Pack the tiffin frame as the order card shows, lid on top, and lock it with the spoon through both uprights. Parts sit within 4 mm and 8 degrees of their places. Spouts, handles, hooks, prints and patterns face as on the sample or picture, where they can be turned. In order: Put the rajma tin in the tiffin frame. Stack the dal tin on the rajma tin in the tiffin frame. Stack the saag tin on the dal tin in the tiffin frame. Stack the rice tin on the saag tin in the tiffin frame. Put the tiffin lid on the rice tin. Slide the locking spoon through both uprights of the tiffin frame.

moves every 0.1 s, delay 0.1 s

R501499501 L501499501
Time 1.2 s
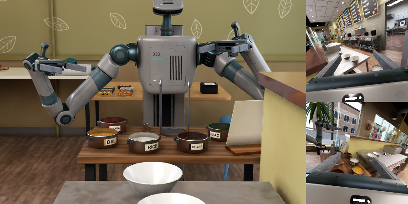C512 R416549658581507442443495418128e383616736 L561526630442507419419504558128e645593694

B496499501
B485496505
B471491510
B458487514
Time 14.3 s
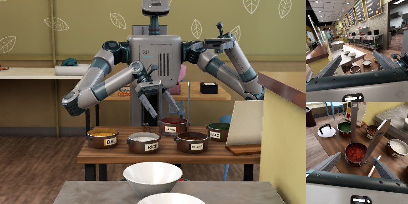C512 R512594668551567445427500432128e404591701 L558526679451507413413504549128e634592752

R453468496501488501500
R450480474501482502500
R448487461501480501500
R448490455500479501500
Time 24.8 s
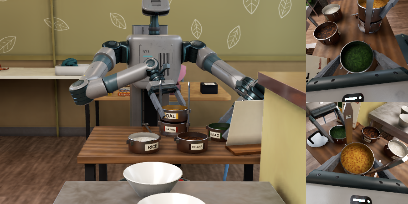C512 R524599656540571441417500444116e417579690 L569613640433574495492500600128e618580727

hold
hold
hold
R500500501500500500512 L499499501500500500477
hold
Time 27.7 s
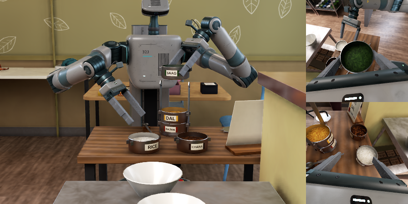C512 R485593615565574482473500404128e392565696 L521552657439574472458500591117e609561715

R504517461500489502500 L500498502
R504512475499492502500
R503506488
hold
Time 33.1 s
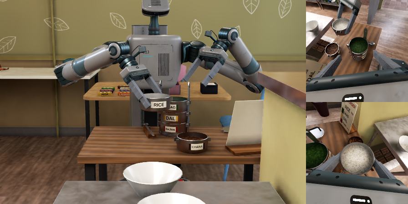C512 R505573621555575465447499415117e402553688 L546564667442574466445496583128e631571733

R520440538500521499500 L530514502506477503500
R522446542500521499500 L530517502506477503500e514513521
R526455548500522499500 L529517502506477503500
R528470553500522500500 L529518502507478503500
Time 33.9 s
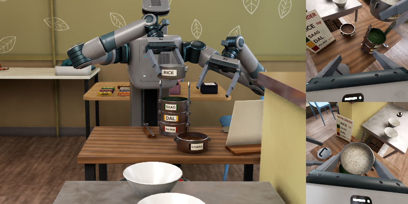C512 R522552652533575443414499450117e423535682 L567576668459577451412480542128e640577748

R508502519 L529518503506478503500
L529518503506477503500
L529518503507477503500
L529517503507477502500
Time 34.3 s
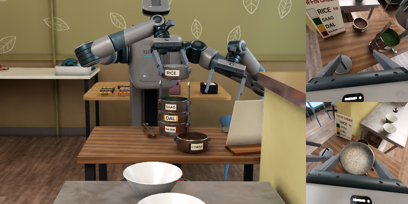C512 R524553656530576442411500454117e427534681 L577582669470579447405474516128e644579754

L530517504507477503500
L530517504506478502500
L529517504506478502500
L525515504505481502500
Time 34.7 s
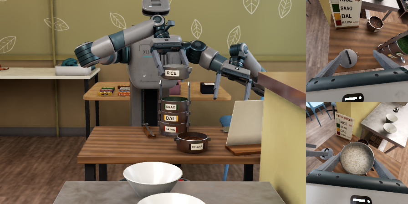C512 R524553656530576442411500454117e427534681 L586588670479582447405471492128e645580758

R499498501 L520512503504484502500
L514508503503489501500
hold
hold
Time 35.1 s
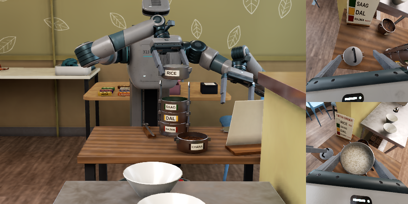C512 R524553656530576442411500454117e427534681 L593592671487584448408470474128e647581761

hold
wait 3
R498498501 L498498500
R497498501 L497498500
hold
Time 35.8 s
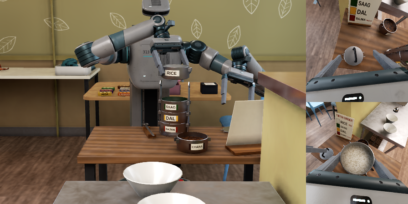C512 R524553656530576442411500454117e427534681 L593592671487584448408470473128e646581760

hold
hold
hold
R498504502 L498506499500500500460
R498510502499500499500 L498514497500500500460
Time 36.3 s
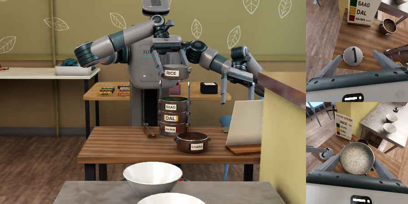C512 R524553656530576442411500454117e427534681 L592592670487584448408470473128e646582760

R498516502 L497520495500500500460
R498519502 L497520494500500500460
R499523502 L497519495500500500460
R498528501 L498519495500500500482
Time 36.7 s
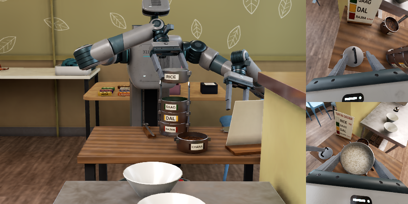C512 R524558656530575441411500454117e426539681 L592599669487585448409470473048e645585761

R499531501 L498519495
R498532501 L498519495
R499528502 L497519495
R499523502 L497517496
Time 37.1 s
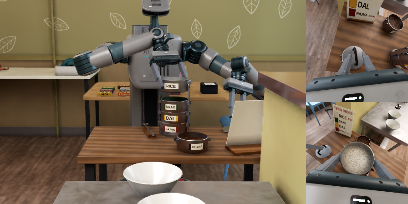C512 R524569656530575441411500454117e424546682 L592605667487585448409470473040e644588762

R499518502 L498512497
R499513501
hold
hold
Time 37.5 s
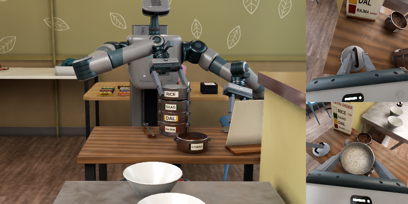C512 R524576656530575441411500454117e424550682 L591610665487585448409470473040e643590763

R499499501
hold
hold
R499499501500500500511 L499499501500500500460
hold
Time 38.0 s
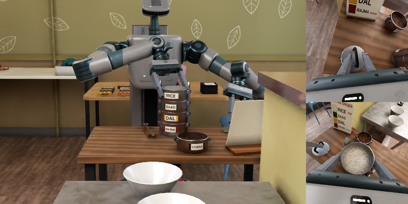C512 R524576656530575442411500454123e424550682 L591610665487585448409470473025e643590763

hold
hold
R496493506 L497490501
R492480515 L493475502499501500500
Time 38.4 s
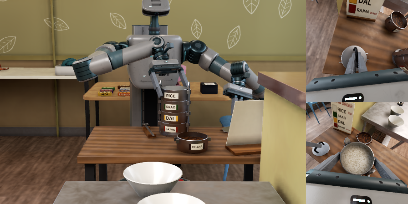C512 R524576656530575442411500454128e424550682 L591610665487585448409469473009e643590763

R487465525 L484459503499503500500
R482454533e494460499 L473449507500507500500
R480448538e486436503 L463444508500510499500
R477448540e482428507 L458443510500512499500
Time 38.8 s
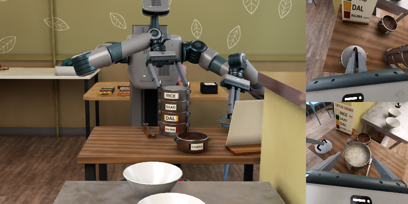C512 R519563666531575441411500454128e422539682 L584595667484584449407469479009e642584755

R473466537502502501500e478438510 L456444510500512500500e489465462
R468499530504505502500e477465510 L455445510500512500500e494454465
R465532521507509502500e477496507 L455445510500512500500e496446468
R465553513508510502500e479520503 L455445510500512500500e495442469
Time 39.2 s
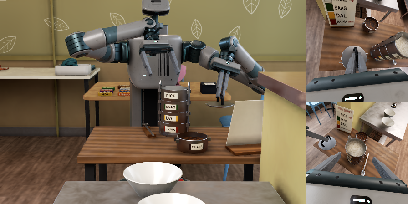C512 R509559676527577442409500458128e414523685 L570577670478584451405470492009e639570742

R466561508508510502500 L455445510500512501500e489447470
R467563507508510503500 L455445510500512501500e487447472
R469563507507509503500 L454447508500512501500e482450472
R470561507507509503500 L451449504500513500500
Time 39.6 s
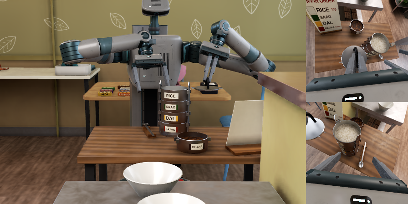C512 R498580678518583447405501469128e408535685 L555559672471584455405470505009e635552733

R473555506506508502500 L447458495500513500500
R477545505505507502500 L443470485500514500500
R484532504504505502500 L442483475500513500500
R491517503502503501500 L444494468499512500500
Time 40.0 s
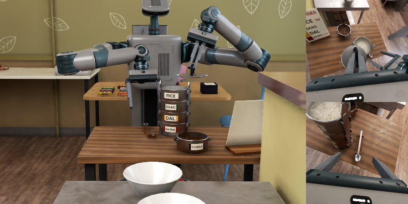C512 R491596679512586451403500477128e403546687 L536548668465585461407470519009e622542721

L451501468499510501500
L461504472499508501500
L473503480499506501500
L486501489
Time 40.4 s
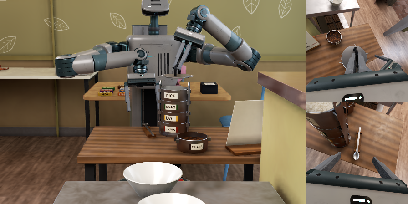C512 R489598680511587451402500478128e402547688 L522549658460585465409470529009e610541713

hold
L499499500499500500500
hold
hold
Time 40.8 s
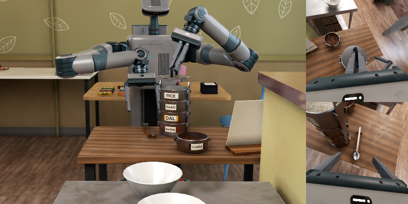C512 R490598680511587451402500478128e402547688 L521549657460584465410470531009e608541712

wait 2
R501499501 L502499502
hold
R501499500
hold
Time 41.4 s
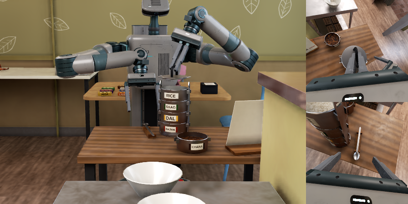C512 R490598680511587451402500478128e402547688 L521549657460584465410470531009e609541712

L501499501
hold
hold
R501507500500500500460 L501503501
R501514498500500500460 L501507501500499501500
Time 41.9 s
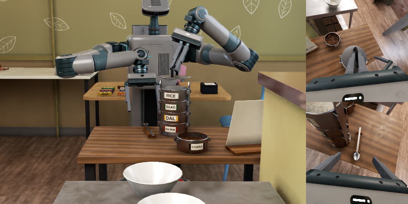C512 R490598679511587451402500478116e402548688 L521549657460584465410470530009e609542712

R502520496500500500460 L501511501
R502520495500500500467e498512502 L501512501
R502520495 L501513502
R501519495 L500513502
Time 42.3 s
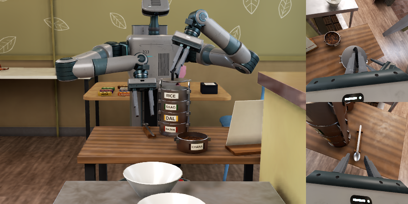C512 R490605678511587452402500478055e402552688 L521553657460584464410469530009e610545713

R501519495 L500513502
R501520496 L500513501
R501520496 L500513501
R501518496 L500513501
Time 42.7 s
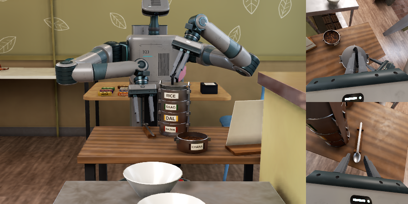C512 R491612676511587452402500478055e401557689 L521558657460584464410469530009e611548714

R501512497
R501506499 L500504501
hold
hold
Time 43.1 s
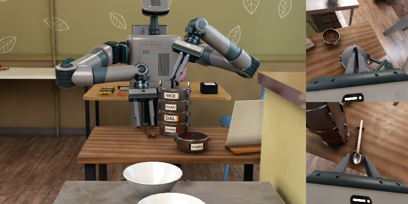C512 R491615675511587451402500478055e401559690 L521560657460584464410469530009e611550714

hold
R500499501500500500465 L500500501499500500540
L500500501499500500540
L500499501499500500525
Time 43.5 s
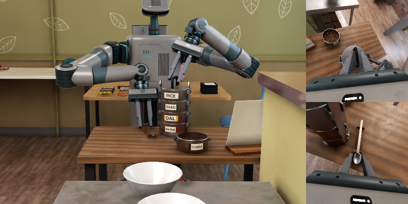C512 R491616675511587451402500478030e401559690 L521561657460584464410469530049e611550714

hold
R500496501 L501497502
R497485502499498500500 L506485506
R493472502499496500500e488480502 L513473511
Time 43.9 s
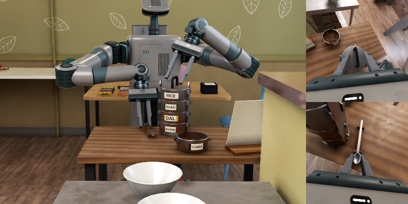C512 R491615675511587452402500478029e401558690 L522560657460584464410469530055e612549714

R485463504499490500500e471472509 L526463515
R478461506500484500500e457469518 L538464518
R473462509500479500500e446470527 L550474517
R470464509500477500500 L558486514
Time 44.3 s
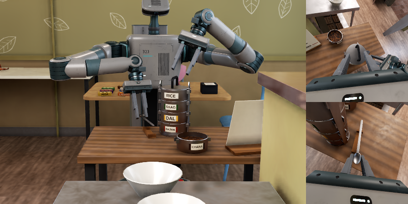C512 R485603676518587453407500463029e389549694 L532549662460584464410469530055e619543719

R469464509500477500500 L563495512
R468464509500477500500 L564498511
R468464510500477500500 L562499512
R468464510500477500500 L558499511
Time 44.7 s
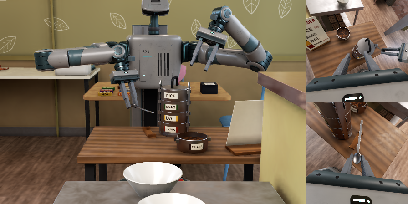C512 R475592679529587459418500442029e374542704 L551547665459584464410469530055e630544727

R470465509500477500500 L550500509501500500500
R472465508500477500500 L539499507
R476467505500477500500 L524499505
R480468503500477500500
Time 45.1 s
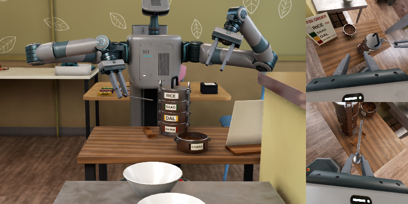C512 R464580681540587469439500421029e357536722 L568547668459584464410469530055e641546738

R487469499500477500500
R494472496500478500500 L501500501
R501478493500481500500e506493493
R506484492500486500500
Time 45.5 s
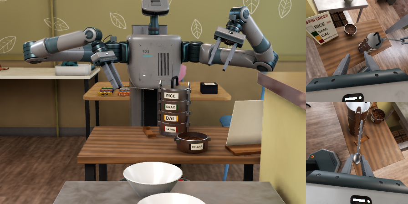C512 R461570680546587481461500408029e355534725 L568548669459584464410469530055e641546738

R507490494499491500500
hold
hold
hold
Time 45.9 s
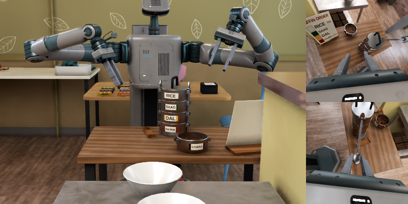C512 R463568679547587484468500405029e356533723 L568548669459584464410469530055e641546738

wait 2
R504500500
R508501499
R511501497 L500499501
R513500497
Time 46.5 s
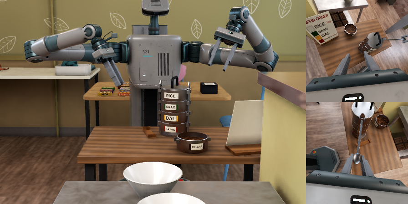C512 R464569678547587484468500405029e358533721 L568548669459584464410469530055e641546738

R514499496
R513499497
R510499498
hold
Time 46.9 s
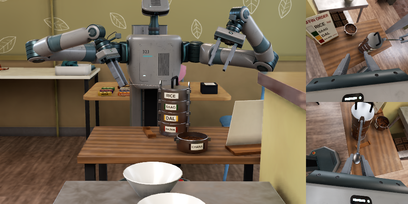C512 R468569677547587484468500405029e361533717 L568548669459584464410469530055e641546738

hold
hold
hold
R513499497
R525499492
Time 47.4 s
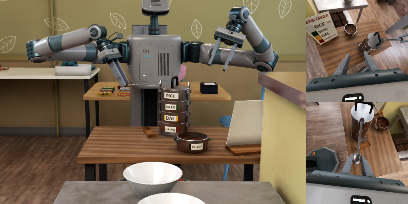C512 R470569676547587484468500405029e362533716 L568548669459584464410469530055e641546738

R537499488
R540498487e534494468
R541498487e535495469
R540498488e535495471
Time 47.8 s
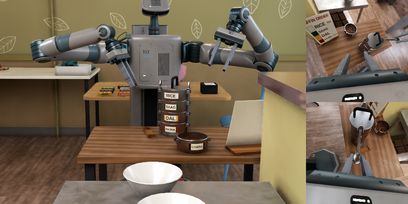C512 R482569672547587484468500405029e372531706 L569548668459584464410469530055e641546738

R536499489e532496475
R531499491
R523499493
R516498495
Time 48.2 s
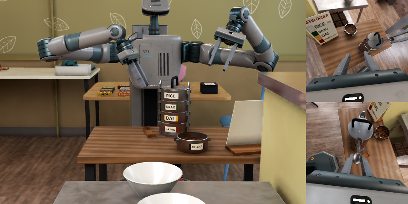C512 R494569668547587484468500405029e382530699 L569548669459584464410469530055e641546738

R512499497
R511499497
R512499497
R514499496
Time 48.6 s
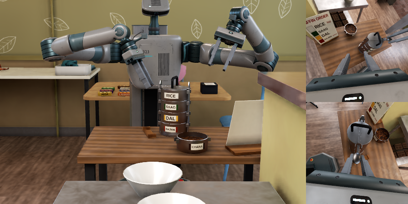C512 R497569667547587484468500405029e384530697 L568548669459584464410469530055e641546738

R515499496
R514499496
R510499498
hold
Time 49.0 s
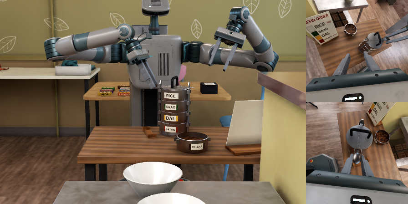C512 R502569665547587484468500405029e390529694 L569548669459584464410469530055e641546738

hold
hold
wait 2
R500499501500500500531
hold
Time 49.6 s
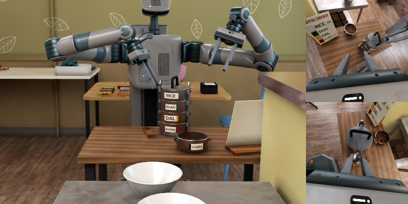C512 R503569665547587484468500405030e390529694 L569548669459584464410469530055e641546738

hold
hold
R493492503
R482480507
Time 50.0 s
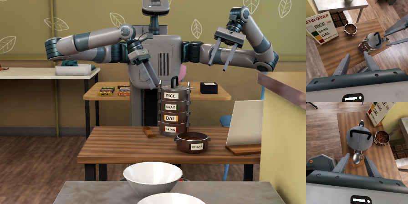C512 R503568665547587484468500405060e390529694 L569548669459584464410469530055e641546738

R469466511
R460456515
R460455515
R465461513
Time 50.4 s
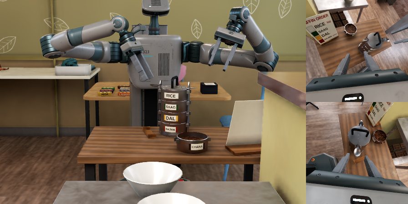C512 R491556669548586483468499405060e381524700 L568548669459584464410469530055e641546738

R475473510
R487484506
hold
hold
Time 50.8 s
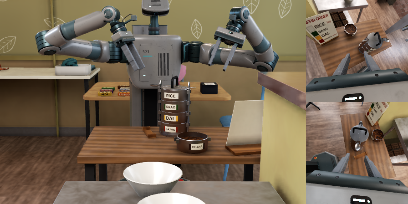C512 R485549671547586484468500405060e377522703 L568548669459584464410469530055e641546738

R500499501
hold
hold
hold
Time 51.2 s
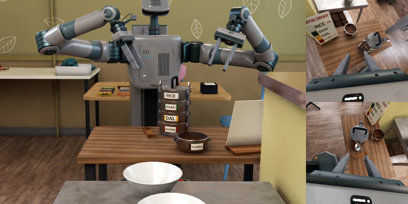C512 R485549671547587484468500405060e377522703 L568548669459584464410469530055e641546738

hold
hold
hold
hold
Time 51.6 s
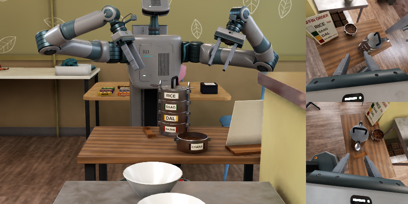C512 R485549671547587484468500405060e377522703 L568548669459584464410469530055e641546738

done
